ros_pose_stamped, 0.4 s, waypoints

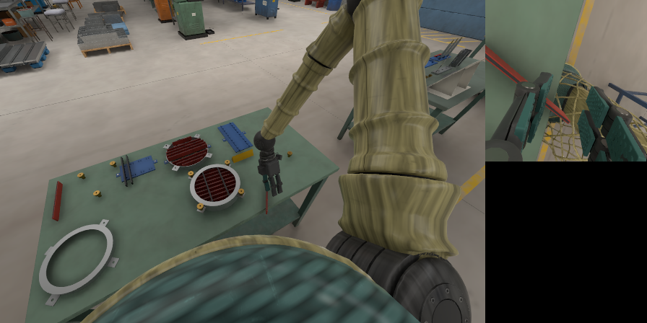R 462 -338 86, -46 -3 -88, -88 -8 47, 42. Base. Camera 121 -32 777, 60 -27 -76, -41 -91 0
pose: {position: {x: 0.4620, y: -0.3380, z: 0.0860}, orientation: {x: 0.715, y: -0.656, z: -0.164, w: 0.175}}
gripper: {position: 0.0420}
base: {forward: 0.0000, left: 0.0000, turn_left: 0.000}

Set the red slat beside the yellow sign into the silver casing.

pose: {position: {x: 0.4860, y: -0.3413, z: 0.0852}, orientation: {x: 0.869, y: -0.480, z: -0.060, w: 0.108}}
base: {forward: 0.0004, left: 0.0000, turn_left: 0.000}
